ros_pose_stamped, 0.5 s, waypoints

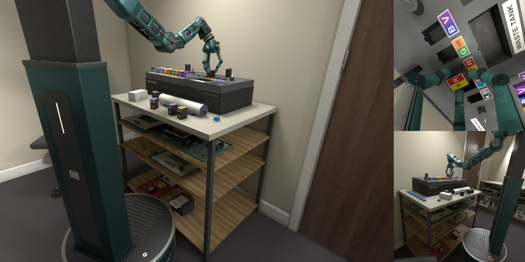R 597 -229 975, 1 -2 -100, -16 99 -2, 40, tips 0 -28 153, 24 14 152, -25 14 153. Base. Camera -582 -636 1107, 85 35 -38, 39 -92 2
pose: {position: {x: 0.5965, y: -0.2289, z: 0.9752}, orientation: {x: -0.079, y: 0.997, z: -0.010, w: 0.004}}
gripper: {position: 0.0400}
thumb: {thumb_x: 0.0000, thumb_y: -0.0282, thumb_z: 0.1528}
index: {index_x: 0.0241, index_y: 0.0139, index_z: 0.1522}
middle: {middle_x: -0.0251, middle_y: 0.0145, middle_z: 0.1528}
base: {forward: 0.0000, left: 0.0000, turn_left: 0.000}

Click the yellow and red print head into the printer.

pose: {position: {x: 0.5987, y: -0.2291, z: 0.9895}, orientation: {x: -0.079, y: 0.997, z: -0.006, w: 0.004}}
gripper: {position: 0.0146}
thumb: {thumb_x: 0.0000, thumb_y: -0.0171, thumb_z: 0.1520}
index: {index_x: 0.0150, index_y: 0.0090, index_z: 0.1512}
middle: {middle_x: -0.0151, middle_y: 0.0090, middle_z: 0.1511}
